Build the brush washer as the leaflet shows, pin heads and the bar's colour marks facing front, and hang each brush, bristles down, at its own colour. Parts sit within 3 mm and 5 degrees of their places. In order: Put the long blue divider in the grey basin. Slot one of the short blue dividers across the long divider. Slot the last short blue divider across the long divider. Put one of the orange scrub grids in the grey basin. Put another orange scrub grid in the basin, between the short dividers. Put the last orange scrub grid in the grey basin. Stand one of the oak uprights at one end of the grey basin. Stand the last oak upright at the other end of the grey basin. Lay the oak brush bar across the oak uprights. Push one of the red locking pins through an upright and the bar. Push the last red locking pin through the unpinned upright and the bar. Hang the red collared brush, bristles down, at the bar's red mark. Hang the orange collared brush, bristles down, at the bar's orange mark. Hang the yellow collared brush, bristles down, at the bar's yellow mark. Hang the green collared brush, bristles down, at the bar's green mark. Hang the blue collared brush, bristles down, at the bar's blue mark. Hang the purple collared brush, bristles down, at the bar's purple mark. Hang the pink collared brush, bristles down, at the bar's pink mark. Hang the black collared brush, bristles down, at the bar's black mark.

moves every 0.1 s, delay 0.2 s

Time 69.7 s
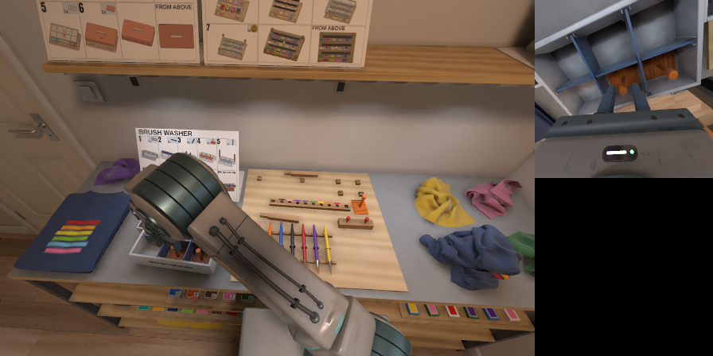C546 R420677346500600500592500460030e470559304

R557496518
R557498517499501500500
R557499517499502500503
R557499518
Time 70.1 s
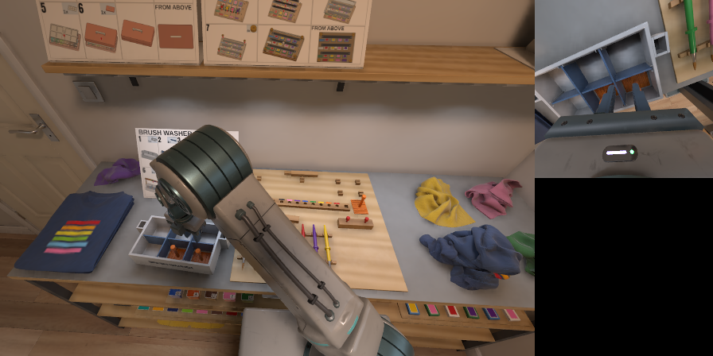C546 R439672352499600500591501459030e481550307

R557499518500501499504
R557499518500501499500
R557499517500502500500
R557499517500502500500
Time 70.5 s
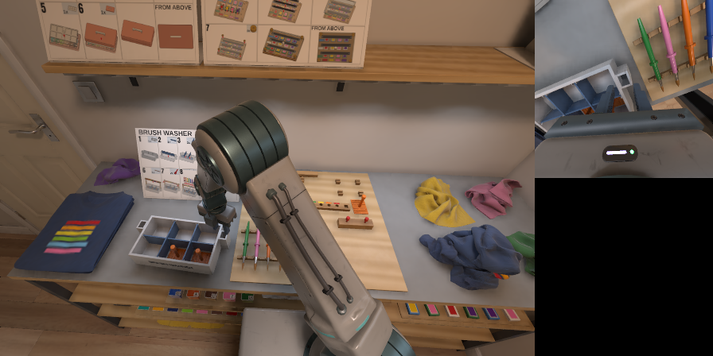C546 R462672359499600500590501457034e492545313

R557499517500502500503
R557499518
R557499518500501499500
R557499518500501499500
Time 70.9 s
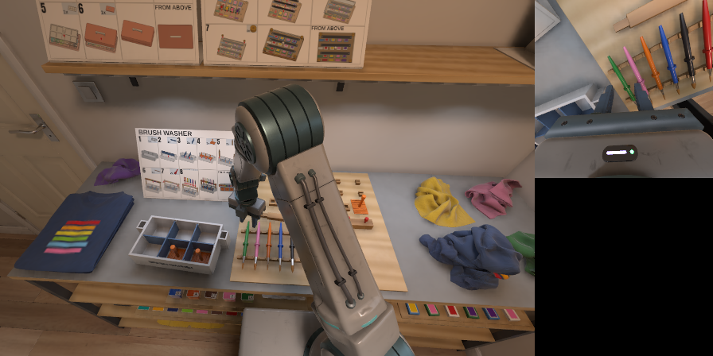C546 R482672366499600500589501455037e504542318

R556499517500502500500
R557499518
R557499518500502500504
R557499518
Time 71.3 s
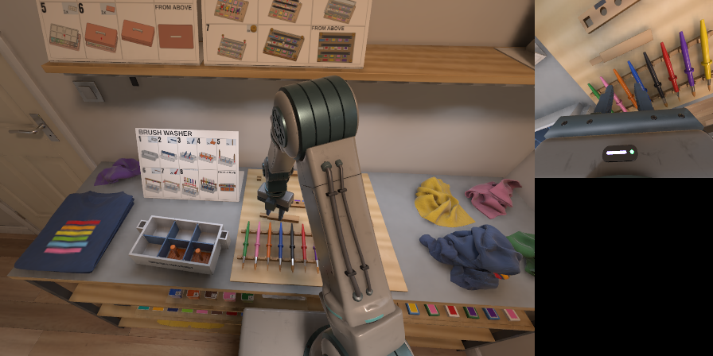C546 R505671373499600500589500454037e516541323

R556499517500501499505
R557499518501501499500
R557499518501502500500
R557499518500502500500
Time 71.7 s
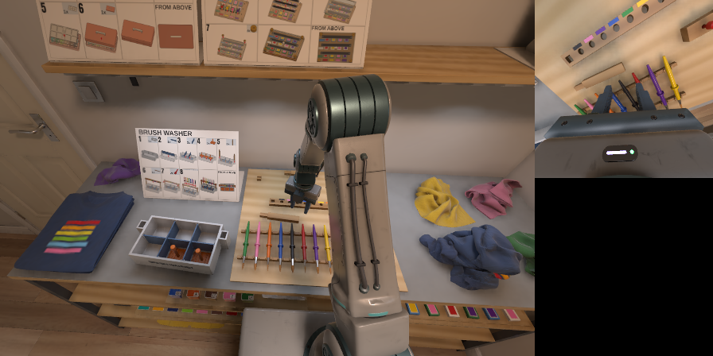C546 R527671380499600500588501452042e529542328

R557499517
R557499517500501500500
R557499517500502500500
R557499518
